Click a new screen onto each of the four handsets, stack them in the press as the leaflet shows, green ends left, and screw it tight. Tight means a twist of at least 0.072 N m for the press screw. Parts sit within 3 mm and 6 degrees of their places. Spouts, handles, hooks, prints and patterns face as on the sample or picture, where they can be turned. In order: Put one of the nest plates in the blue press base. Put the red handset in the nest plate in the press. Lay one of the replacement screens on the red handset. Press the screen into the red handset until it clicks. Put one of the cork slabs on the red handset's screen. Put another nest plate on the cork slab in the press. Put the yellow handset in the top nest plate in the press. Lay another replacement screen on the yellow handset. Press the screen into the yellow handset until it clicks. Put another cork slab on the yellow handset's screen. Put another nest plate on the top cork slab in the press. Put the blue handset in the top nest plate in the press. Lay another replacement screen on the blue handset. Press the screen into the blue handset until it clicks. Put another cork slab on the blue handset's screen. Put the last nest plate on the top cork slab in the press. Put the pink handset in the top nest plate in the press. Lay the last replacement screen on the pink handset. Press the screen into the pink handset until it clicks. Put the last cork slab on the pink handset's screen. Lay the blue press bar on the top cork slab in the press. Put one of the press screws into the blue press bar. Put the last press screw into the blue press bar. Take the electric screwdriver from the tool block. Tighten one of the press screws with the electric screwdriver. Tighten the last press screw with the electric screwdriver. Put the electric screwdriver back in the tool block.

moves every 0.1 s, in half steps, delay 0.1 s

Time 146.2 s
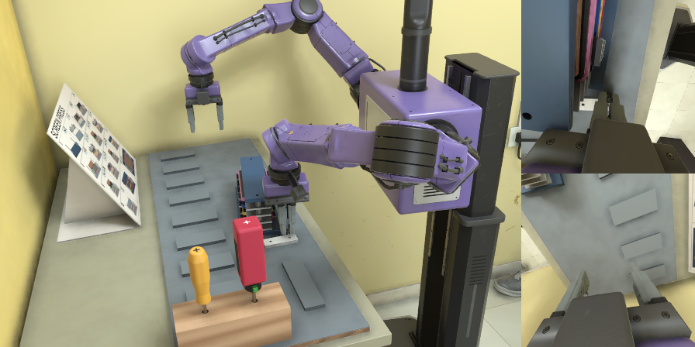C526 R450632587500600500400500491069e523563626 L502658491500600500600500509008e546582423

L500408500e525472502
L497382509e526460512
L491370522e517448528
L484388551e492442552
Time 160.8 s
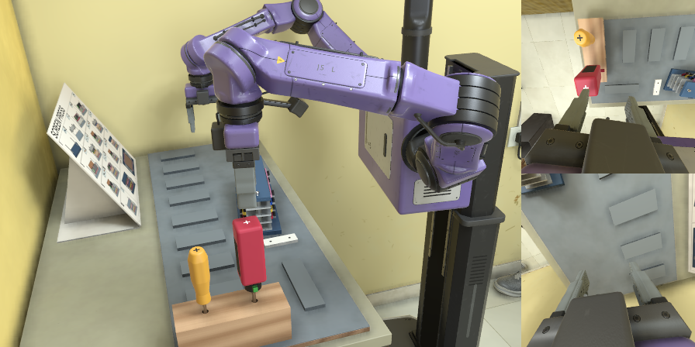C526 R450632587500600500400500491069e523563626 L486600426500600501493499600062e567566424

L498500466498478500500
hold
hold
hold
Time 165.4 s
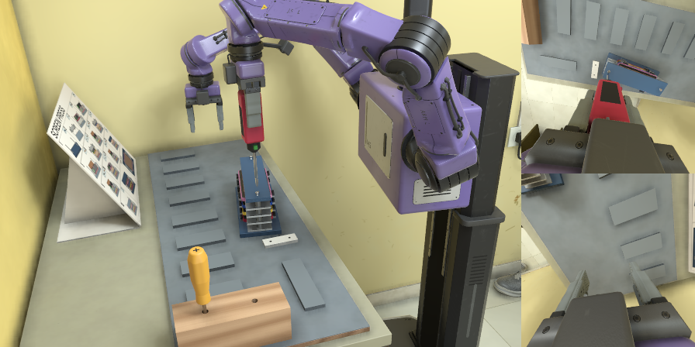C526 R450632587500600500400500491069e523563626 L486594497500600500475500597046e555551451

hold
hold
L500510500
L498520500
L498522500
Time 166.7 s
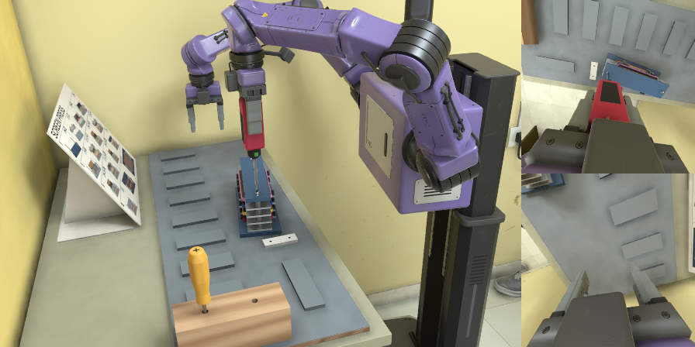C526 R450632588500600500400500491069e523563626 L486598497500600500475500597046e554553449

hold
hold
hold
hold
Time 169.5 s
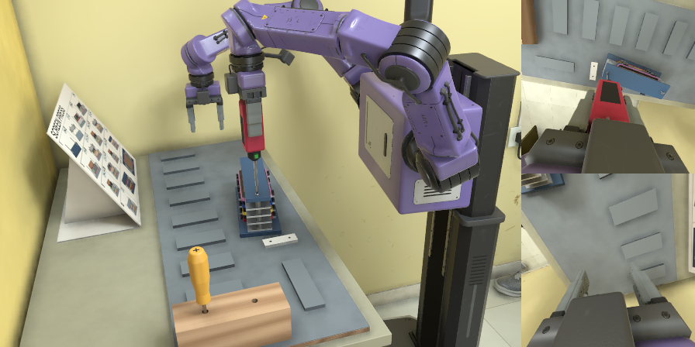C526 R450632588500600500400500491069e523563626 L486599497500600500475500597046e554553449

hold
hold
hold
hold
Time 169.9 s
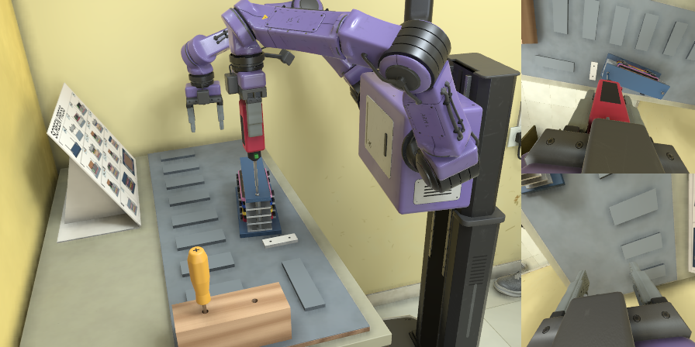C526 R450632588500600500400500491069e523563626 L486599497500600500474500597046e554553449

hold
hold
hold
L498512500
hold
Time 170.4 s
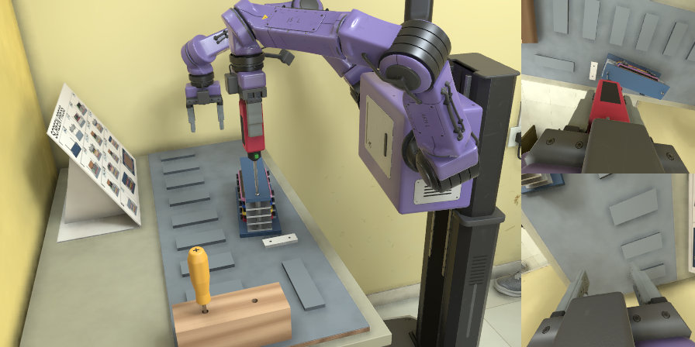C526 R450632587500600500400500491069e523563626 L486599497500600500474500596046e554553449

hold
L498506500500496500500
L498502498500488500500
L498494498
L498486500500490500500
L500472500
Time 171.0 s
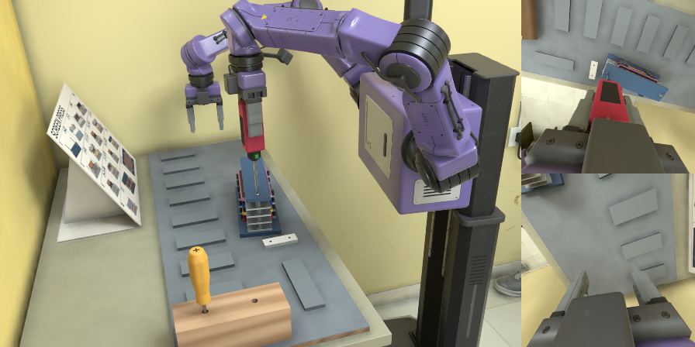C526 R450632587500600500400500491069e523563626 L486599497500600500469500595046e555552450

L500464502
L500470514
L499482531500502500500
L496490561500504500500e480496540
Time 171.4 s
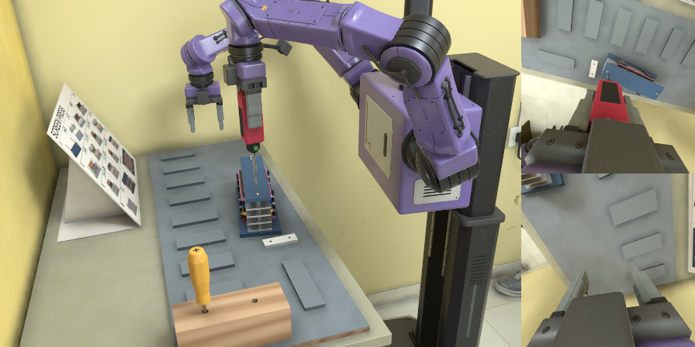C526 R450632587500600500400500491069e523563626 L486594498500600500467500595046e555551452

L492492590500504500500e471496559
L492492615500506500500e464498579
L493494629e464500591
L491496633502506500500
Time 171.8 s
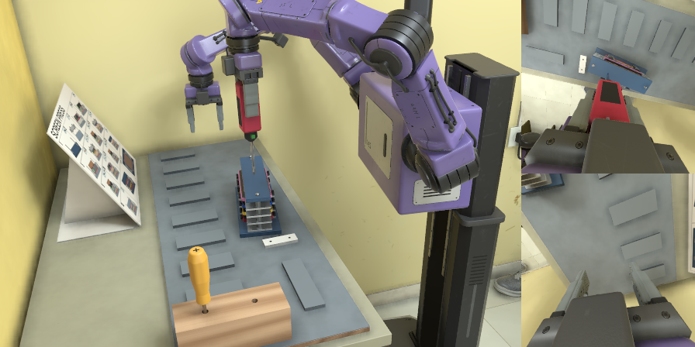C526 R450632587500600500400500491069e523563626 L484593513500600499470501595046e551550461

L491498633502506502500
L491502629502506502500
L493504621500506502500
L495504596
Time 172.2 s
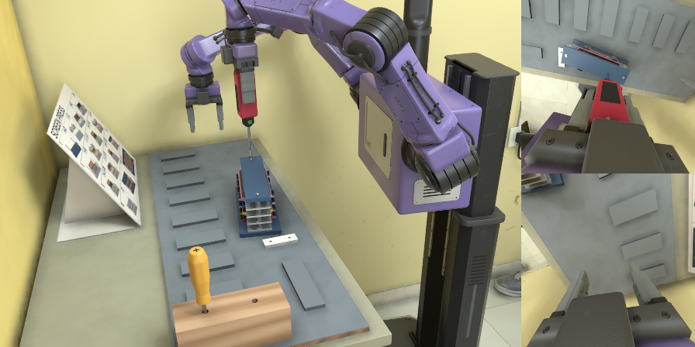C526 R450632587500600500400500491069e523563626 L482593535500600500473500596046e545552478

L497504567500504500500
L498502537
hold
hold
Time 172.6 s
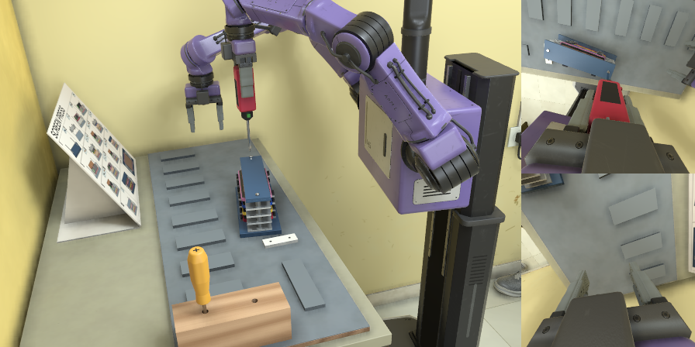C526 R450632588500600500400500491069e523563626 L481594546500600499475501597046e541555489

hold
hold
L502508498e496500488
L502518498
L501522496
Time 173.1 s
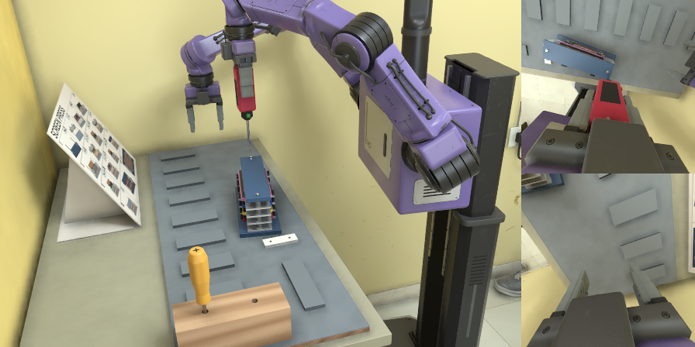C526 R450632588500600500400500491069e523563626 L481594546500600500475500597046e541555490

L502518498
L500514498
L500514500
L500512500
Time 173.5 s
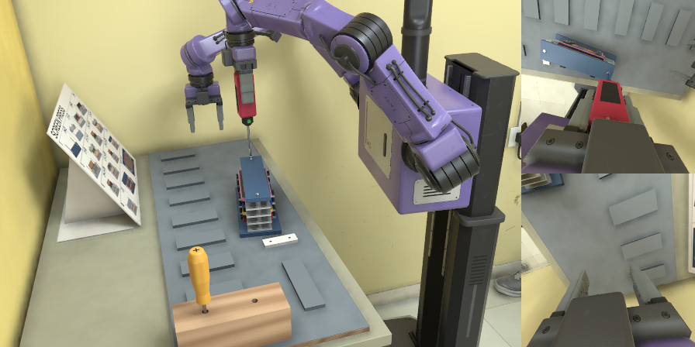C526 R450632587500600500400500491069e523563626 L481598546500600500475500597046e540555488

hold
L498512500500500500500
hold
hold
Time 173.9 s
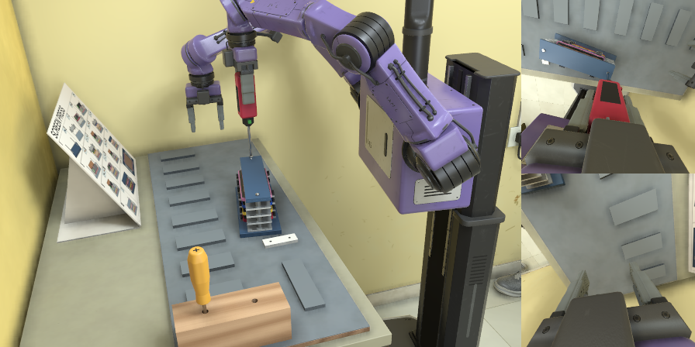C526 R450632587500600500400500491069e523563626 L481598546500600500475500597046e541555488

L498512500
hold
L498512500
hold
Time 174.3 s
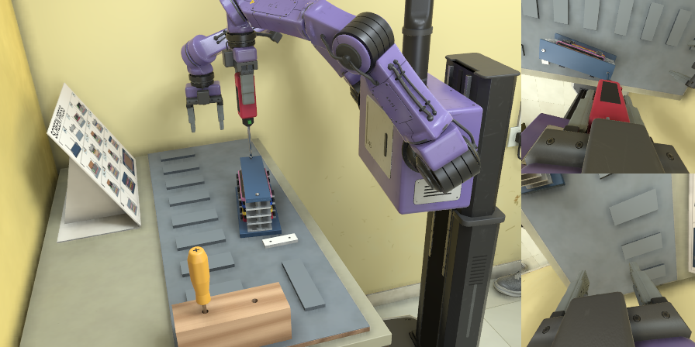C526 R450632587500600500400500491069e523563626 L481598546500600500475500597046e541555487

L498512500
hold
L498512500
hold
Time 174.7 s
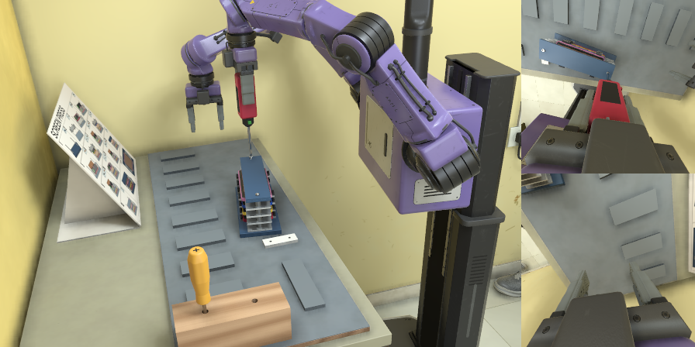C526 R450632587500600500400500491069e523563626 L481598546500600500475499597046e541555487

hold
L498512500
hold
hold
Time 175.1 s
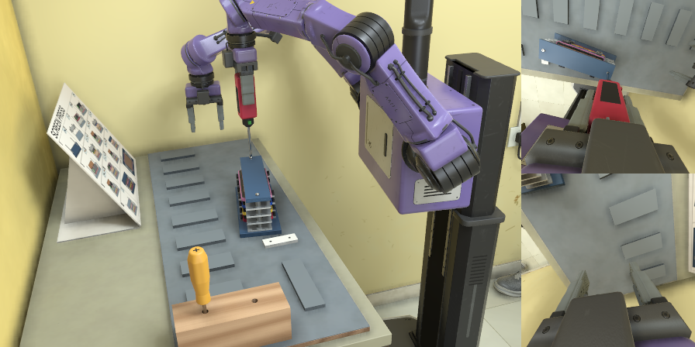C526 R450632587500600500400500491069e523563626 L481599546500600501475499597046e541555487

hold
L498512500
hold
hold
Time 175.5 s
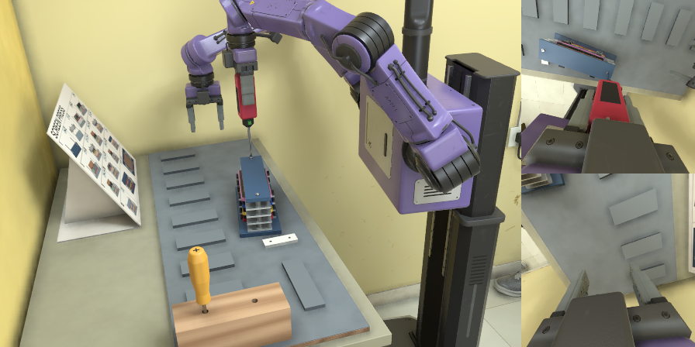C526 R450632587500600500400500491069e523563626 L481599546500600501475499597046e541555487

hold
hold
hold
hold
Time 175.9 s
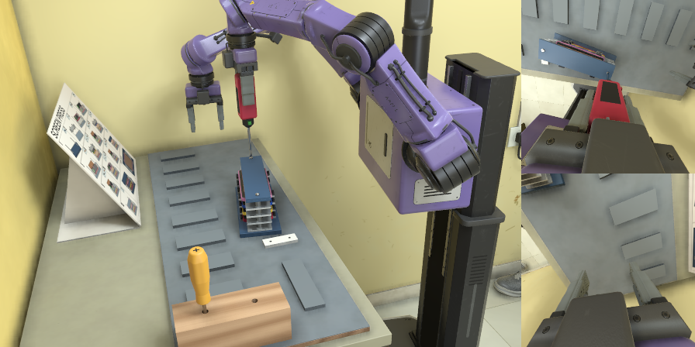C526 R450632587500600500400500491069e523563626 L481599546500600501475499597046e541555487

L498512500
hold
hold
hold
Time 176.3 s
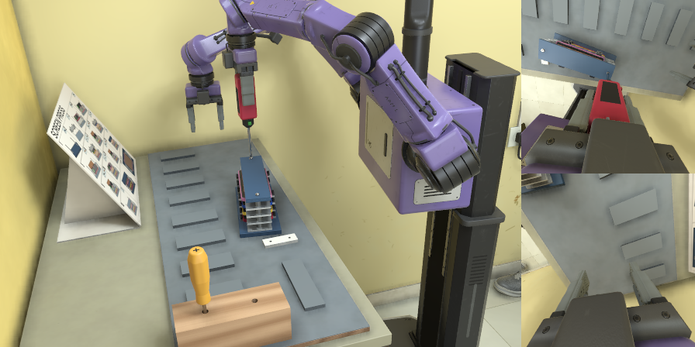C526 R450632587500600500400500491069e523563626 L481599546500600501475499597046e541555487

hold
hold
hold
L498510500
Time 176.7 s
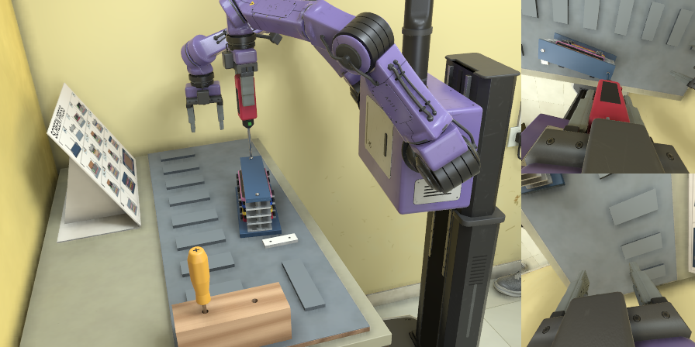C526 R450632587500600500400500491069e523563626 L481599546500600501475499597046e541555487

hold
hold
hold
hold
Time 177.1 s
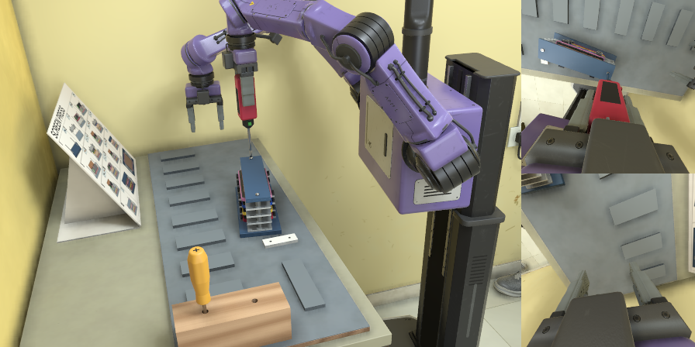C526 R450632587500600500400500491069e523563626 L481599546500600501474499597046e541555487

hold
hold
L498512500
hold
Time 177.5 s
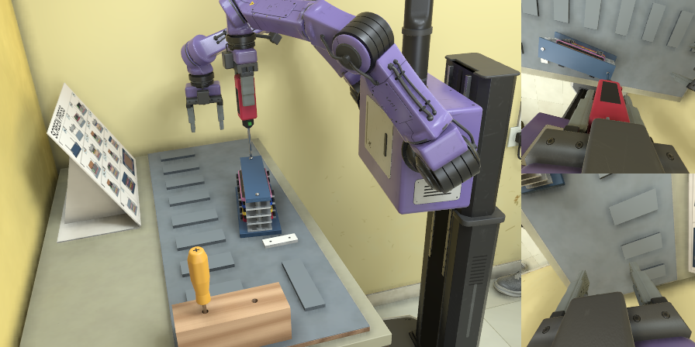C526 R450632588500600500400500491069e523563626 L481599546500600500473500596046e541555487

hold
hold
L498506500500496500500
L498502500500488500500
L498494500500488500500
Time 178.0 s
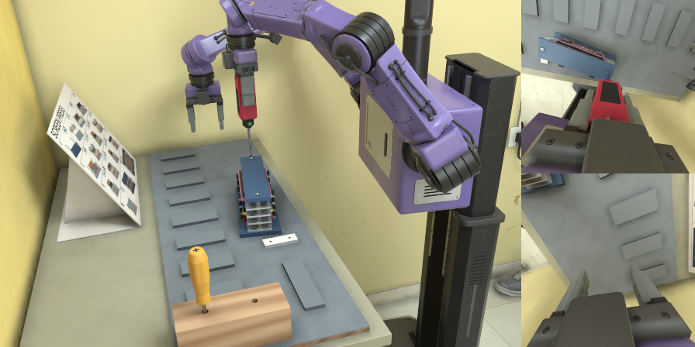C526 R450632587500600500400500491069e523563626 L481599546500600501473499596046e541555487

L498486500498490500500
L500472500
L502464498500498502500
L501470484
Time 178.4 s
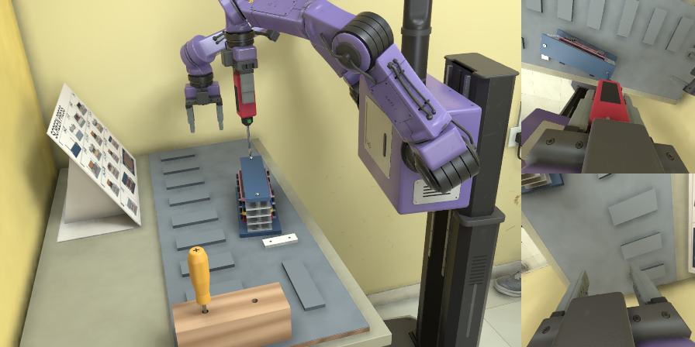C526 R450632588500600500400500491069e523563626 L481597546500600500468500595046e541555489

L502484463
L500494423500502500500
L500496389e519480408
L501496358e524482387
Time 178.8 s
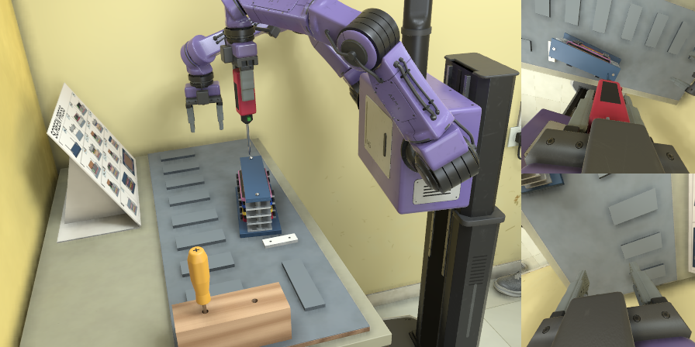C526 R450632588500600500400500491069e523563626 L481594538500600500468500595046e543553485

L503498344500502500500e529490380
L504498337e533496381
L504500337498504498500e536504387
L504498337e535512393
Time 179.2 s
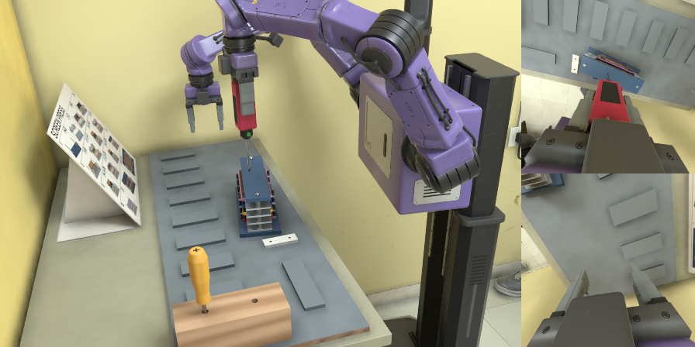C526 R450632587500600500400500491069e523563626 L482594513499600501469499595046e548551465

L502498338498504498500e536518399
L502498336e537524403
L502498338500504500500e536530411
L502500338e535534417
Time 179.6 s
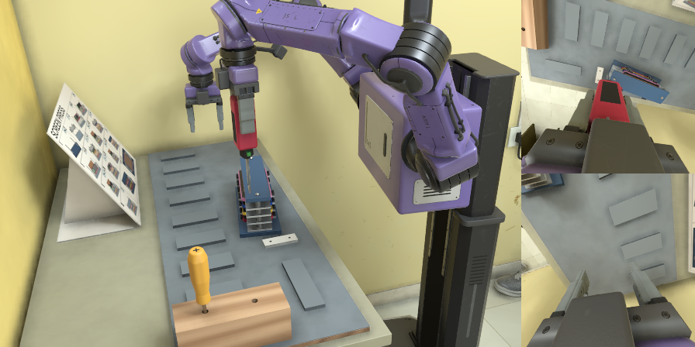C526 R450632587500600500400500491069e523563626 L483594486500600500471500596046e555553448

L502498336e532536424
L502498336498502500500e530536432
L502498336498502498500e525538439
L504504335498504498500e519542444
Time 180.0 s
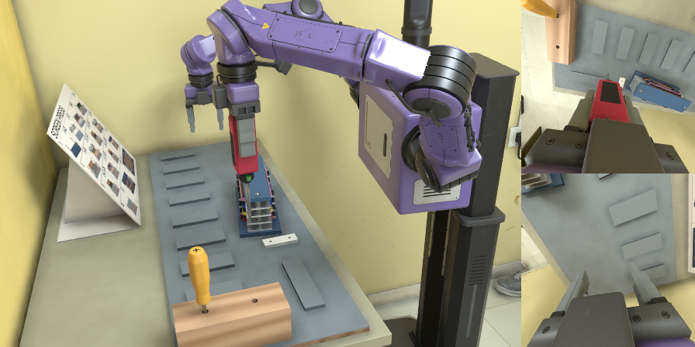C526 R450632587500600500400500491069e523563626 L483594459499600501472499596046e560559434

L502510338
L503520342
L502528352498502500500
L503526382e504540465
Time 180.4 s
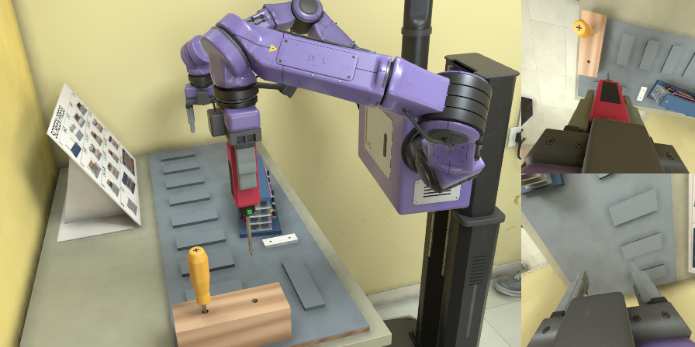C526 R450632587500600500400500491069e523563626 L484597432500600500474500597046e564566425

L502520415
L501510453
hold
hold
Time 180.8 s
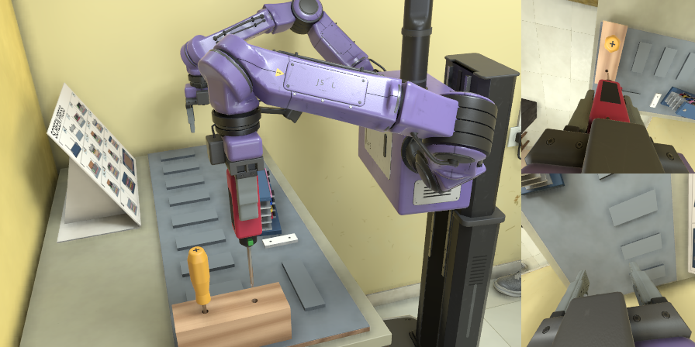C526 R450632587500600500400500491069e523563626 L485600418500600500475500597046e564572421

hold
hold
hold
L502502498502502500500
L503506495
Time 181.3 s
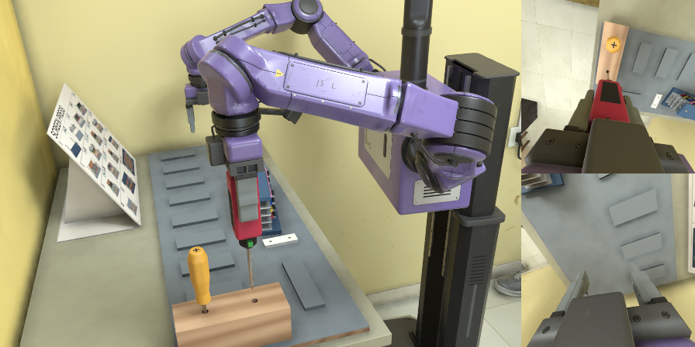C526 R450632587500600500400500491069e523563626 L485600418500600500475500597046e564572420

L503516495
L502524498
L502530500
L500532502
